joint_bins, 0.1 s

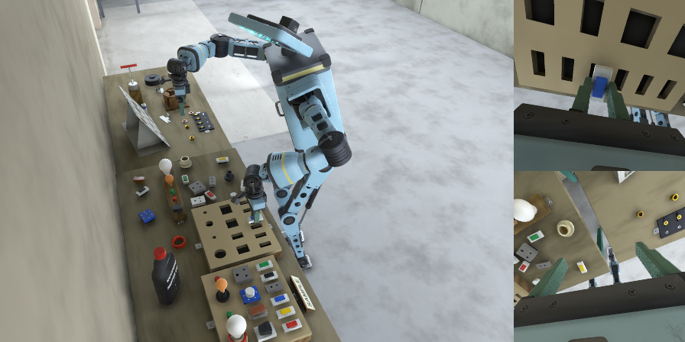R joints 115 16 -94 72 -82 91 -124, 558 -78 267, 1 0 -100, 0 -100 0, 110. L joints 82 102 -91 115 84 -66 28, 276 541 99, 0 0 -100, 23 -97 0, 25. Torso joints 480. Base. Camera 368 1680 1258, -7 -77 -63, -99 11 -2

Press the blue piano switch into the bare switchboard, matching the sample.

128 128 128 128 128 128 128 255 127 128 128 128 127 128 129 0 128 128 128 128
